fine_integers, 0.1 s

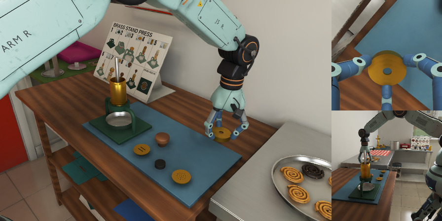R 546 -275 900, 0 1 -100, -1 100 1, 54, tips 0 -34 146, 31 18 146, -31 18 146. Base. Camera -71 -401 1312, 77 40 -50, 48 -88 4
54602,-27497,89954,-173,31394,134,5409,0,-3416,14642,3069,1816,14644,-3063,1757,14614,0,0,0

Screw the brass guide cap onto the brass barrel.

54420,-24261,94064,-2214,31320,147,3927,0,-2355,14341,1786,1071,14211,-1885,1070,14235,-7,27,0
